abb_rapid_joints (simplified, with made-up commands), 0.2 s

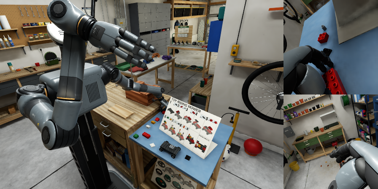R joints 78 17 -12 114 32 -114 101, 537 13 1608, 33 75 -57, 91 -41 -1, 96, tips 17 -13 122, 29 106 123, 6 107 125, -18 107 121. L joints -23 44 34 50 91 -50 -71, 168 731 839, -1 0 -100, -98 -19 1, 78, tips 16 1 123, 28 -94 125, 6 -94 125, -13 -40 67. Torso joints 853. Base. Camera 832 -306 1687, -61 65 -46, 75 66 -7
T_ROB_R: MoveAbsJ [77.7,16.5,-11.8,113.6,32.2,-113.5,101.0], v10, fine, tool0;
T_ROB_R: g_MoveTo 96.0;
T_ROB_R: Set_thumb [16.9,-12.7,121.9];
T_ROB_R: Set_index [29.1,106.0,123.5];
T_ROB_R: Set_middle [5.6,107.0,124.6];
T_ROB_R: Set_ring [-18.0,106.8,121.1];
T_ROB_L: MoveAbsJ [-22.9,44.0,34.0,50.4,91.4,-49.9,-70.7], v10, fine, tool0;
T_ROB_L: g_MoveTo 78.1;
T_ROB_L: Set_thumb [16.5,0.6,123.3];
T_ROB_L: Set_index [27.9,-93.9,124.8];
T_ROB_L: Set_middle [5.6,-94.1,124.5];
T_ROB_L: Set_ring [-13.1,-40.4,66.8];
Set_torso [853.0];
Set_base [0.0,0.0,0.0];

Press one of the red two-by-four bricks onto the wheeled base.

T_ROB_R: Set_thumb [16.8,-12.7,121.9];
T_ROB_R: Set_index [29.1,105.9,123.5];
T_ROB_L: MoveAbsJ [-22.9,44.0,34.0,50.4,91.4,-49.8,-70.6], v10, fine, tool0;
T_ROB_L: g_MoveTo 75.5;
T_ROB_L: Set_thumb [16.6,-2.5,123.3];
T_ROB_L: Set_index [27.7,-91.5,124.7];
T_ROB_L: Set_middle [5.6,-91.7,124.5];
T_ROB_L: Set_ring [-13.3,-40.4,66.9];
